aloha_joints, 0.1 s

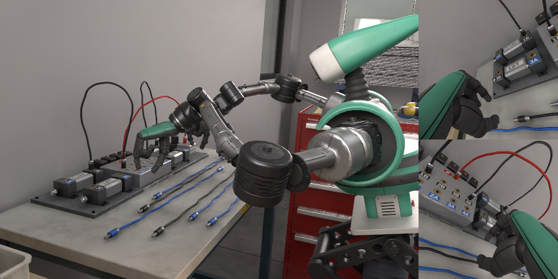R joints 122 19 -96 98 60 -94 89, 587 -11 129, 11 -13 -98, 96 -23 14, 15, tips 15 25 124, 15 68 125, 6 44 74, -10 40 66, -21 39 59. L joints 92 65 -64 117 45 -90 61, 586 300 128, 13 17 -98, -93 -31 -18, 15, tips 15 -26 124, 15 -68 125, 7 -44 74, -10 -40 66, -22 -39 59. Torso joints 135. Base. Camera 76 1103 413, 38 -90 -21, -92 -40 5
[1.614, 1.136, -1.113, 2.039, 0.789, -1.577, 1.063, 0.15, 0.015, -0.026, 0.124, 0.015, -0.068, 0.125, 0.007, -0.044, 0.074, -0.010, -0.040, 0.066, -0.022, -0.039, 0.059, 2.138, 0.338, -1.680, 1.716, 1.051, -1.632, 1.555, 0.16, 0.015, 0.025, 0.124, 0.015, 0.068, 0.125, 0.006, 0.044, 0.074, -0.010, 0.040, 0.066, -0.021, 0.039, 0.059, 0.135, 0.000, 0.000, 0.000]

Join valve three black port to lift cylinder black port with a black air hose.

[1.626, 1.159, -1.143, 2.086, 0.759, -1.650, 0.950, 0.15, 0.015, -0.026, 0.124, 0.015, -0.068, 0.125, 0.007, -0.044, 0.073, -0.010, -0.040, 0.065, -0.022, -0.039, 0.059, 2.164, 0.387, -1.717, 1.799, 1.064, -1.708, 1.452, 0.16, 0.015, 0.026, 0.124, 0.015, 0.068, 0.125, 0.006, 0.044, 0.074, -0.010, 0.040, 0.066, -0.021, 0.040, 0.059, 0.135, 0.000, 0.000, 0.000]
